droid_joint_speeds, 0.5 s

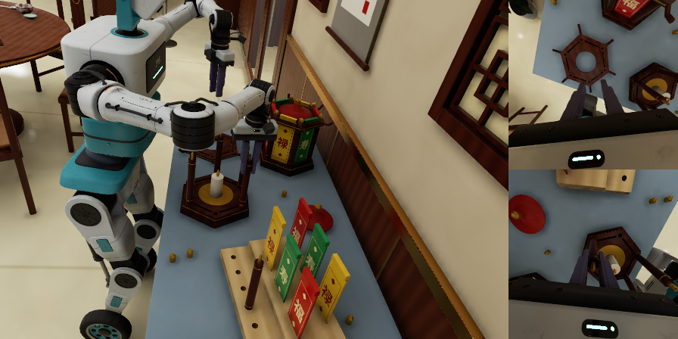R joints 98 30 -96 99 -84 86 -39, 457 -108 191, 0 1 -100, -96 -28 0, 21. L joints 126 67 -105 135 -67 93 -73, 299 250 274, 0 0 -100, 64 -77 0, 35. Torso joints 385. Base. Camera 431 -1027 834, 4 82 -57, 99 5 15

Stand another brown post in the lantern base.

[-0.04, 0.00, -0.02, 0.00, -0.04, -0.03, 0.00, 1.00, 0.00, 0.00, 0.00, 0.00, 0.00, 0.00, 0.00, 0.72, 0.000, 0.000, 0.000, 0.000]
